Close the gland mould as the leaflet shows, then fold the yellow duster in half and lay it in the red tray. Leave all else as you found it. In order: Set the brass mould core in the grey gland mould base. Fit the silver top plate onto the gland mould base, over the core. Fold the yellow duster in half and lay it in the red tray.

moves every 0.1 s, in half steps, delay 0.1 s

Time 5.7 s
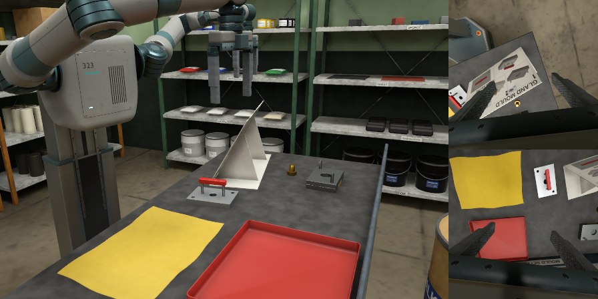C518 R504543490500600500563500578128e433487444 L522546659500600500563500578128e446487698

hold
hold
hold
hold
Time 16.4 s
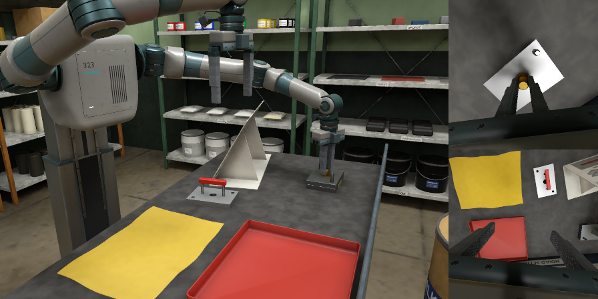C518 R505543490500600500563500578128e433487445 L595631572500600500585500553023e531540623

hold
hold
hold
L497498500500500500523
hold
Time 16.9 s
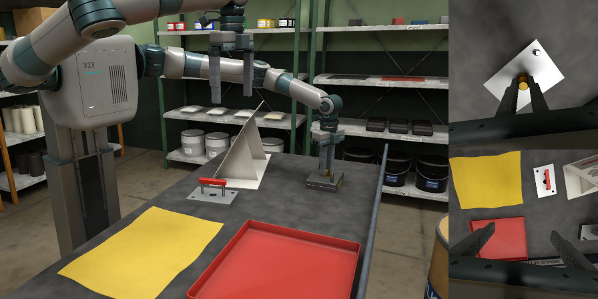C518 R505543490500600500563500578128e433487445 L595631571500600500585499553023e531540623

hold
hold
R495498490500500500460 L497478500e504488493
R493498478500498500460 L497448500
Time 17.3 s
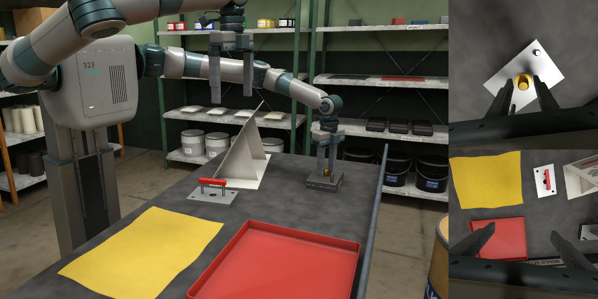C518 R505543490500600500563500578128e433487445 L595632571500600500585500553046e531540623

R490498457500496500460 L490426494500498500514
R486498440500492500500 L475422483500492500500
R485498426500490500500 L452436466500488500500
R483498419500490500500 L427452447500484500500
